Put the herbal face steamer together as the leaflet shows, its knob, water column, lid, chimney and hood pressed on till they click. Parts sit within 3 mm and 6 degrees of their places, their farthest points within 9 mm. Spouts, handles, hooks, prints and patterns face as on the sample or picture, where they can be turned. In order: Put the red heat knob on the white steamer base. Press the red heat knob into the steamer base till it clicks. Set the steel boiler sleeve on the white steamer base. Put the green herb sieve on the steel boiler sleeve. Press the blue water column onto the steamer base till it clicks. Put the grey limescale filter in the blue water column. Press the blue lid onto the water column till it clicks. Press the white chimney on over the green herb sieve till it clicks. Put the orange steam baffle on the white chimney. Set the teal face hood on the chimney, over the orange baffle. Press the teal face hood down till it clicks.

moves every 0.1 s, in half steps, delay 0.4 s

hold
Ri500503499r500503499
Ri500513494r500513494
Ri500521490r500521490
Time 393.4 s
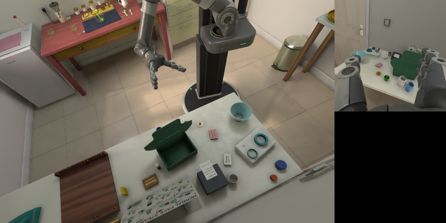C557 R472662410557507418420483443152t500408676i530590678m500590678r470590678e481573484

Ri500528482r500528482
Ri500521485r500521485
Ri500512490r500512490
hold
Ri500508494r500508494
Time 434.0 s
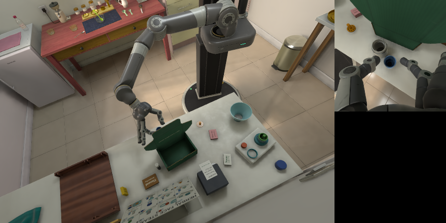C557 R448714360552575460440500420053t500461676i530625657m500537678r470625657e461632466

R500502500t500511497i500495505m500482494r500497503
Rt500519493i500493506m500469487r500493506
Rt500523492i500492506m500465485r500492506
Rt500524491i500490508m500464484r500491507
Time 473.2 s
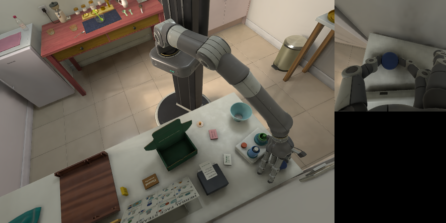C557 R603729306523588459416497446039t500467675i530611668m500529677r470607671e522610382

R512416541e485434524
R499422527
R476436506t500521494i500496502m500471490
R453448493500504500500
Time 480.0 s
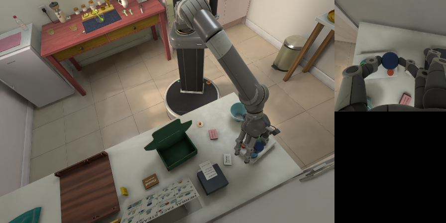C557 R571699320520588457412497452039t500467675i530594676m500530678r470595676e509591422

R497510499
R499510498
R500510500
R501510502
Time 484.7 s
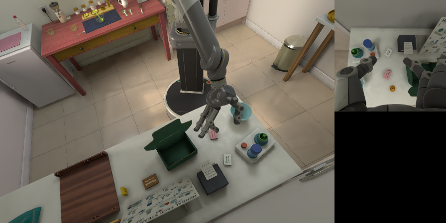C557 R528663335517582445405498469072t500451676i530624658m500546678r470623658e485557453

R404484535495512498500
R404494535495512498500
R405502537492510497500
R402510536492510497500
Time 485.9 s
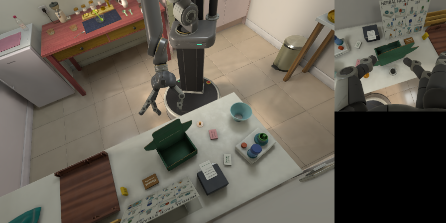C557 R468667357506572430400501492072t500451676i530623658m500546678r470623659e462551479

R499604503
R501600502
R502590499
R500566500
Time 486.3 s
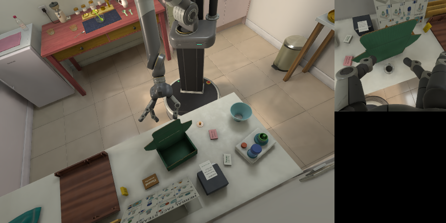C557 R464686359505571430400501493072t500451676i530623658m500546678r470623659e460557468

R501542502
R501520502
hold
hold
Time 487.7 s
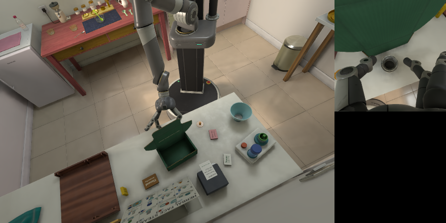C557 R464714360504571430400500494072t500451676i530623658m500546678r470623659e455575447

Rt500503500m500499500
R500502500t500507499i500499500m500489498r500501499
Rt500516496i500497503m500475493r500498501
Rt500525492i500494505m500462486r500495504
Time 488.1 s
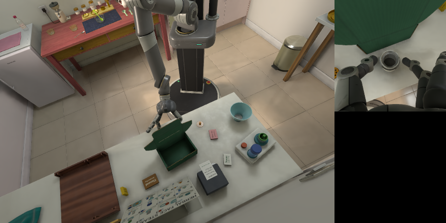C557 R464722360504571430400500494057t500458676i530623658m500538678r470622659e453581443

Rt500525492i500493506r500493506
Rt500524493i500492506m500466488r500494504
R501488502t500521494i500492506m500469489r500495503
R501472506t500520495i500493505m500470490r500496503
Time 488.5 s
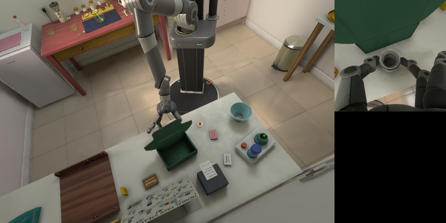C557 R464722360504571430400500494048t500462676i530620661m500534678r470620661e453581443

R500450520t500519495i500494504m500471490r500493505
R501430537i500497502m500471491r500493504
R512418547i500498501m500472491r500498501
R528414547i500498501
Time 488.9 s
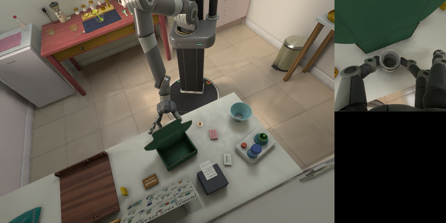C557 R464721360504571430400500494047t500463675i530612667m500533678r470611668e453580444

R548418542t500518495r500498501
R568428535i500497502
R586444525
R598460513
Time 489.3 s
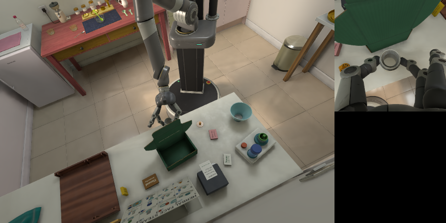C557 R466705368504571430400500494047t500463675i530607671m500533678r470605672e459563458

R604470506i500499500r500498501
R606476502
R606480496
R607484489i500497501r500498501
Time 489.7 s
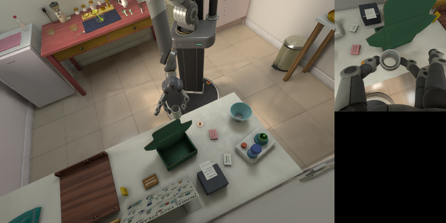C557 R482690375504571430400500494047t500463675i530604673m500533678r470602673e476551466

R605488481i500496502
R606492476i500495502
R605494470i500495502r500498500
R603496465
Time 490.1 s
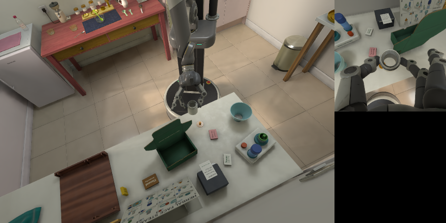C557 R506685375504571430400500494047t500463675i530603673m500533678r470601674e492548466

R600500459i500497501r500498501
R598504456r500497501
R595506453
R593506449
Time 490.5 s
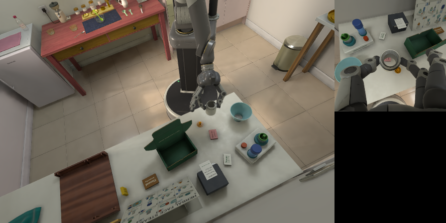C557 R526684370504571430400500494047t500463675i530598675m500533678r470599675e502549463

R592508447
R592510447
R592512445
R592516445
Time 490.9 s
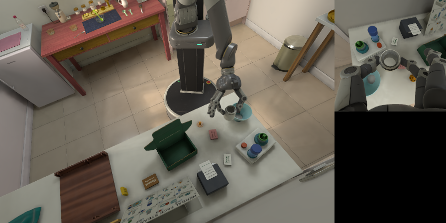C557 R548684361504571430400500494047t500463675i530595676m500533678r470595676e515554456

R584526449
R576538455
R555544466
R528542483
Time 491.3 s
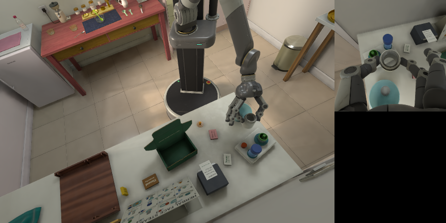C557 R572687347504571430400500494047t500463675i530595676m500533678r470595676e531566447

R506528493
hold
hold
hold
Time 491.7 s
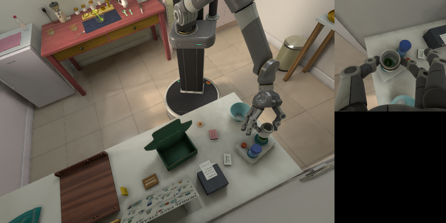C557 R587696339504572430400500494047t500463675i530595676m500533678r470595676e539577440

hold
hold
hold
R498498501
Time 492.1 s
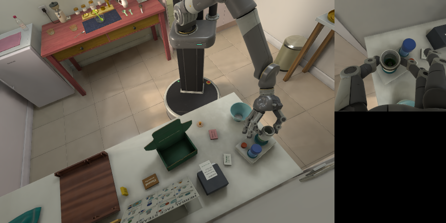C557 R587698338504571430400500494047t500463675i530595676m500533678r470595676e540578439

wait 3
R500502500
R499508498
R497510499
R498510501
R500510500
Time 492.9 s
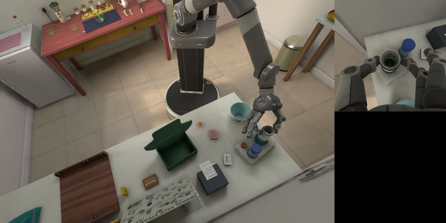C557 R586698338504571430400500494047t500463675i530595676m500533678r470595676e540578439

R500510500
R500510500
R498510501
R500510500
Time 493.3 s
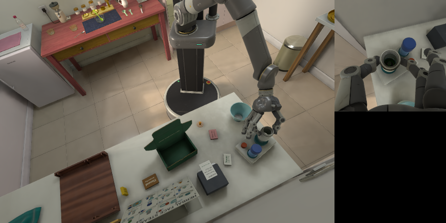C557 R586700338504571430400500494047t500463675i530595676m500533678r470595676e540580439

R500510500
R500510500
R498510501
R500510500
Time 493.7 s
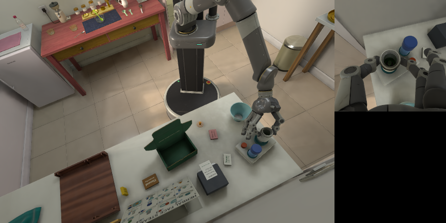C557 R586703338504571430400500494047t500463675i530595676m500533678r470595676e541581438

R500510500
R500510500
R498510501
R500508500
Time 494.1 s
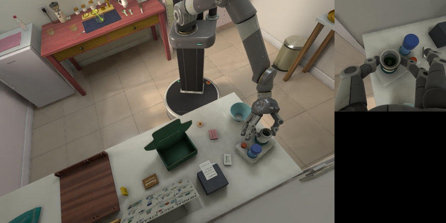C557 R586705338504571430400500494047t500463675i530595676m500533678r470595676e541582437

R500508500
R500510500
R498510501
R498514501
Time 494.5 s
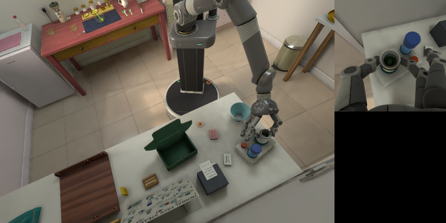C557 R586707338504571430400500494047t500463675i530595676m500533678r470595676e542584436

R498518501
R498522501
R498526501
R498528501
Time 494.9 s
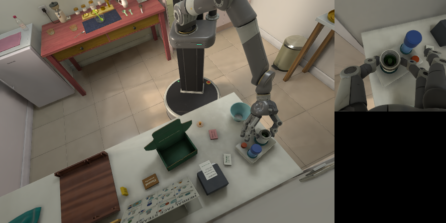C557 R586709338504571429400500494047t500463675i530595676m500533678r470595676e542585436

Rt500519495m500471490
hold
Rt500521495m500469490
Rt500522494m500467489
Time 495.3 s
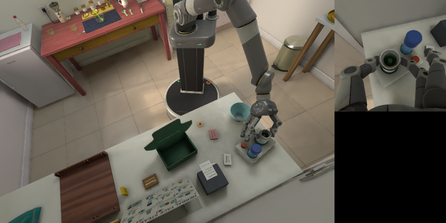C557 R586709338504570429400500494047t500463675i530595676m500533677r470595676e542585435

R498522501
R498514501
R498508501t500512497m500481495
R498502501t500501500m500498500
R498500501t500499500m500501500
Rt500498500m500502500
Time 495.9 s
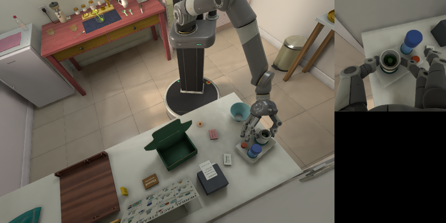C557 R586709338504570429400500494047t500463675i530595676m500533677r470595676e542585435

Rt500497500m500503500
Rt500497500m500503500
Rt500497500
Rt500498500
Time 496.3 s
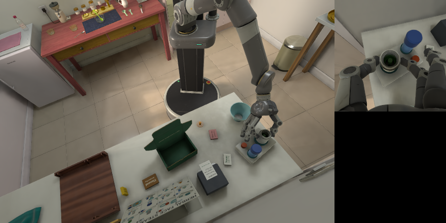C557 R586709338504571430400500494051t500461675i530595676m500535677r470595676e542585436

R500496500t500499500i500512494m500502500r500512494
R500482500i500517491m500502500r500517491
R498462501t500503501i500528482m500497501r500528482
R490440507500502500500t500511501i500521485m500489501r500521485
R480430518
R459440536501504502500t500511500m500494500
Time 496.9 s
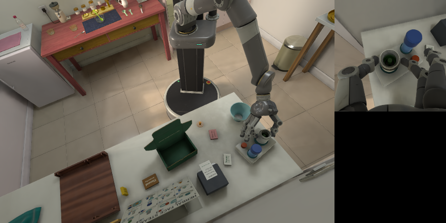C557 R586709338504571430400500494057t500458675i530596675m500538677r470596675e542584436

R436458553501508502500t500506499i500501500m500491498r500501500
R425478562499510503500t500502500i500501499m500497500r500501499
R422492566499510503500t500505499i500499501m500491498r500499501
R420502565501510502500t500512497i500495504m500483495r500495504
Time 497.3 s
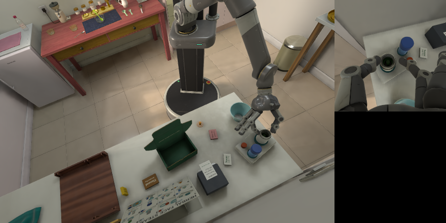C557 R583695341503571430400500495040t500466676i530623658m500530678r470623658e537572443

R417506564502510504500t500502500i500502498m500498500r500502498
R415512560502512504500t500498501i500505496m500506502r500505496
R415516556502512504500t500495502i500508493r500508493
R413524550502512504500i500505496r500505496
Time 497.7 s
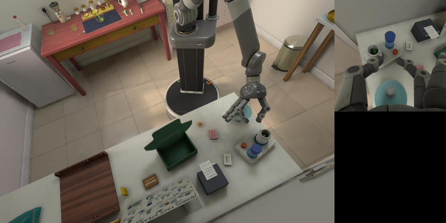C557 R569691353498571429400499501031t500470676i530623659m500525678r470623659e533564450

R411530540501512502500
R409540528501514502500
R411548516502514504500
R413554506502514504500
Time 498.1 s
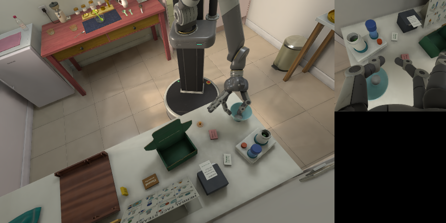C557 R548694368490571430401497510029t500473676i530625657m500525678r470625657e526558455

R417560500502514504500
R428564495501512502500
R438564495501510502500
R460552498501506502500
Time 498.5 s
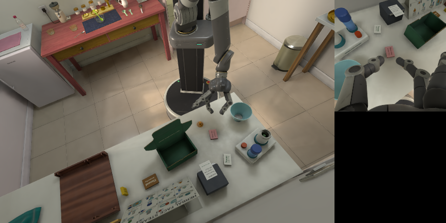C557 R530701373484571432402495519031t500472676i530625657m500526678r470625657e523560451

R480538500
R494520501500502500500
hold
hold
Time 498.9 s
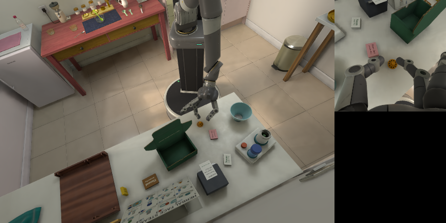C557 R512717372476572435404493528031t500472676i530625657m500526678r470625657e520572437

R500518500
R498536501t500505500m500496500
R498538501m500495500
R500526500t500506500m500495500
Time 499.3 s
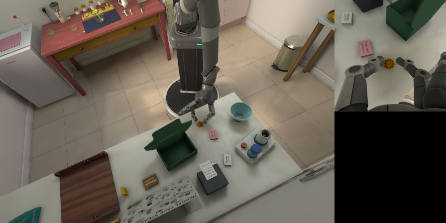C557 R511720372475571435405493529031t500472676i530625657m500526678r470625657e520574435

R501514502t500506500m500495500
Rt500505500m500495500
Rt500505500m500495500
Rt500505500m500495500
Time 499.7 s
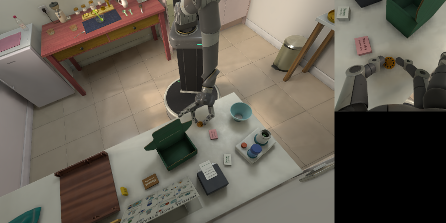C557 R511726372475572435405493529026t500475676i530625657m500524678r470625657e520579431

Rt500505500m500495500
Rt500505500m500494500
R500496500t500504498i500498501m500493497r500498501
R500482500t500508496i500494505m500486493r500494505
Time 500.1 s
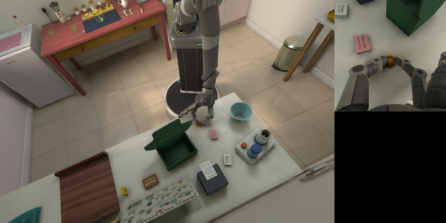C557 R511728372475572435405493529014t500480676i530625657m500518678r470625657e520581430

R506462499500496500500t500512494i500493506m500480490r500493506
R526446504500490500500i500492506m500481491r500492506
R548436505500482500500t500512495i500492506r500492506
R568430504501476502500i500492506m500481492r500492506
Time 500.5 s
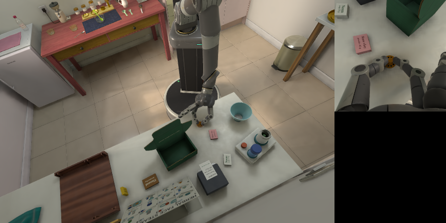C557 R511727372475572435405493529009t500483676i530623658m500515679r470623658e520579431

R579430504500472500500i500492505r500492505
R583436500500470500500i500492505r500492505
R585442490500470500500i500492505r500492505
R589450478502470499500i500492505r500492505
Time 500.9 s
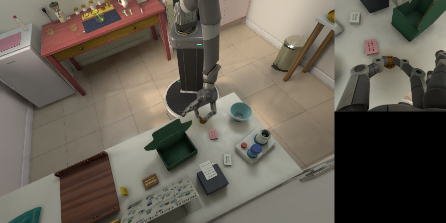C557 R517717373480571433403493522007t500484675i530615664m500515678r470615664e520571438

R590458466502470499500i500492505r500492505
R589466455500472500500i500492504r500492504
R587472445499474498500
R585480440499476498500
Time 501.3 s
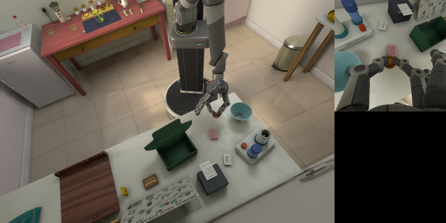C557 R538701372497571430400492497007t500484675i530605671m500515678r470605671e521559451

R582486434499478498500i500497501r500497501
R581492432500478500500
R581494431500478500500
R578498434499478498500
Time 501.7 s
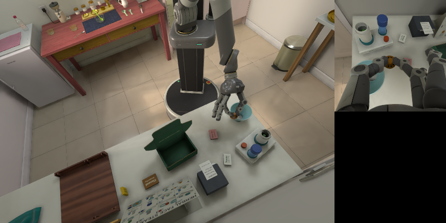C557 R558694361511572431403493476007t500484675i530597676m500515678r470597676e524560451

R568504441499480498500
R546514457499486498500
R527520477
R509516491500498500500
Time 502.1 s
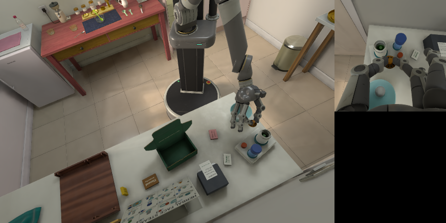C557 R577692347522572434408492461007t500484675i530594676m500515678r470594676e529567445

hold
R498500501499500498500
hold
hold
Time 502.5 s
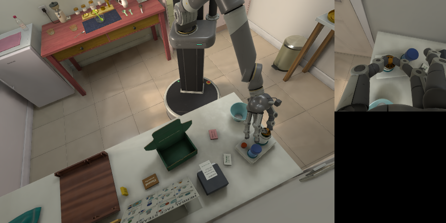C557 R586695339528572436412493453007t500484675i530594676m500515678r470594676e531573440

R500502500
R499504498
R500506496
R501506497
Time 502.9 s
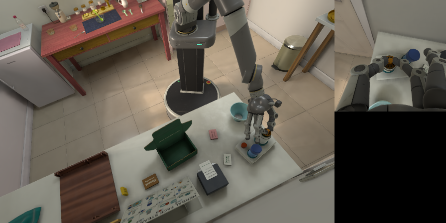C557 R586695339529571436412493453007t500484675i530594676m500515678r470594676e530573439

R500508500
R498508501
R500510500
R500510500
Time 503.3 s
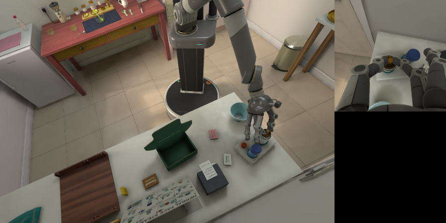C557 R586697338529571436412493453007t500484675i530594676m500515678r470594676e530574438

R500508500
R500508500
R500508500
hold
